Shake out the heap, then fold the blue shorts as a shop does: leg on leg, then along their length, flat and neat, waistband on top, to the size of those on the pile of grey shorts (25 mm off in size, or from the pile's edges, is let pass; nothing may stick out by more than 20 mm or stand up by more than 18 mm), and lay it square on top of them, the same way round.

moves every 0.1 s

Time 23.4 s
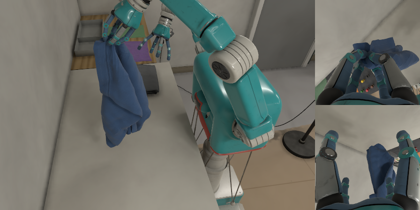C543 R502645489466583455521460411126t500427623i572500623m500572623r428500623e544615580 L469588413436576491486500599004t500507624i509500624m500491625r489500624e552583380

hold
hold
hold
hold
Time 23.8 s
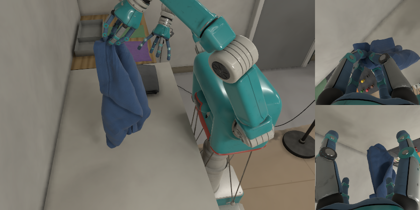C543 R502645489466583455521460411126t500427623i572500623m500572623r428500623e544615580 L469588413436576491486500599004t500507624i509500624m500491625r489500624e552583380

hold
hold
hold
hold
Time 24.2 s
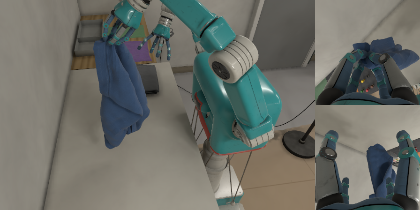C543 R502645489466583455521460411126t500427623i572500623m500572623r428500623e544615580 L469588413436576491486500599004t500507624i509500624m500491625r489500624e552583380

hold
hold
hold
hold
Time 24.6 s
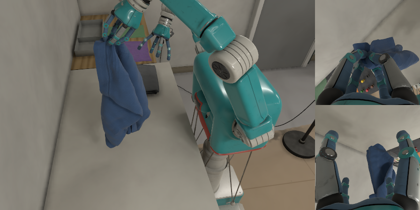C543 R502645489466583455521460411126t500427623i572500623m500572623r428500623e544615580 L469588413436576491486500599004t500507624i509500624m500491625r489500624e552583380

hold
hold
hold
hold
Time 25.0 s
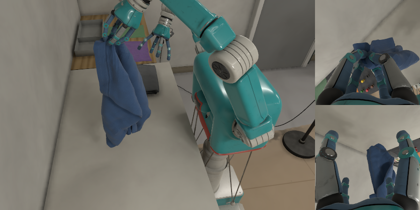C543 R502645489466583455521460411126t500427623i572500623m500572623r428500623e544615580 L469588413436576491486500599004t500507624i509500624m500491625r489500624e552583380

hold
hold
hold
hold
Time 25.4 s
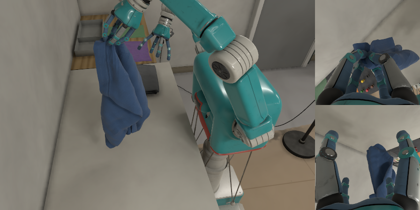C543 R502645489466583455521460411126t500427623i572500623m500572623r428500623e544615580 L469588413436576491486500599004t500507624i509500624m500491625r489500624e552583380

hold
hold
hold
hold
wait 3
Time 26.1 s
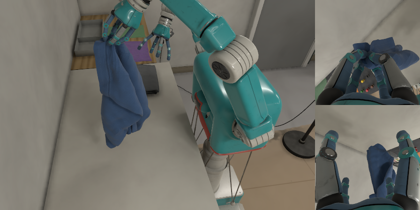C543 R502645489466583455521460411126t500427623i572500623m500572623r428500623e544615580 L469588413436576491486500599004t500507624i509500624m500491625r489500624e552583380

hold
hold
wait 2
Rt500501500i499500500m500499500r501500500 L502498500500501500500
R501496500498499501500t500509500i491500500m500491500r509500500 L503498500500504500500
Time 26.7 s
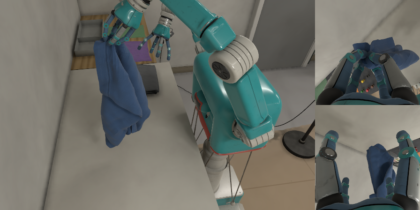C543 R502645489466582455521460411126t500428623i572500623m500572623r428500623e544615580 L469588413436577492487500599004t500507624i509500624m500491625r489500624e552583380

R501493499497498501500t500512500i488500500m500488500r512500500 L504498500500508500500
R501492498496497501500t500511500i489500500m500489500r511500500 L504498500500509500500
R501492498495496502500t500508499i490500499m500490499r510500499 L504498500500510500500
R500491498495496502500t500506500i489500500m500489500r511500500 L504498500501511500500
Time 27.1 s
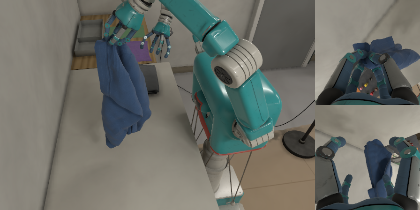C543 R502642488467578448527455415102t500442623i557500623m500557623r443500623e545617581 L470588414436577500501500600003t500507624i509500624m500491625r489500624e553583375

R501491498495496502500t500505500i489500500m500489500r511500500 L504498500501511500500
R501491497495496502500t500505500i488500500m500488500r512500500 L504498500500511501500
R500491498495496502500t500507500i489500500m500489500r511500500 L504499500500512500500
R500491498495495502500t500508500i495500500m500495500r505500500 L505499500500512500500
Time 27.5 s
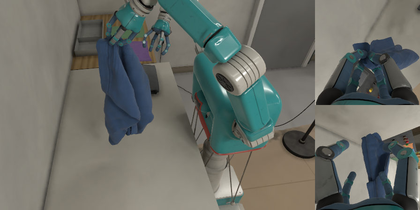C543 R501638487468573440533449420082t500449623i544500623m500544623r456500623e546619582 L472588414437577512518500598003t500507624i509500624m500491625r489500624e553584369

R500491497494495502500t500509500i495500500m500495500r505500500 L504499500500512500500
R500491496494496502500t500508500i496500500m500496500r504500500 L505498500500512500500t500468474
R501490496494496502500t500497500i498500500m500498500r502500500 L505499501500513500500e501503489
R501490496495495502500t500507499i485500497m500485497r515500497 L504499500500513500500
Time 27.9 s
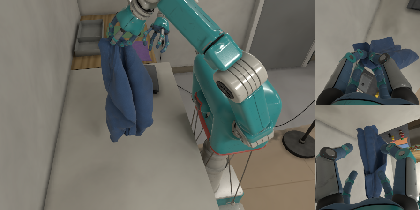C543 R501635485470567432540444427073t500454623i541500623m500541623r459500623e547620583 L473588414440577523536500593003t500507624i509500624m500491625r489500624e553585364

R501491496494495502500t500504500i499500500m500499500r501500500 L505498500500513500500
R500491496494495501500t500510499i488500498m500488498r512500498 L505498499501513500500
R500490495494495502500t500501500i506500501m500506501r494500501 L504499500501514500500
R500490494494495502500 L504499500500514500500
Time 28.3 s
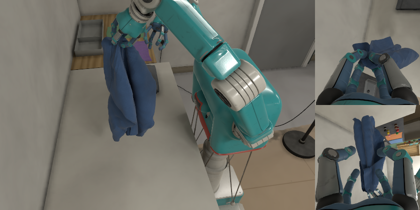C543 R501631482474560424547439436059t500462623i534500623m500534623r466500623e547621584 L475589414446576535554500584003t500507624i509500624m500491625r489500624e551588359

R500491495494495502500i507500501m500507501r493500501 L504499500500513500500
R500491495494495502500 L505498500500513500500
R500490495494495502500 L505498500500514500500i460500461
R500490494493495502500 L505499499500514500500
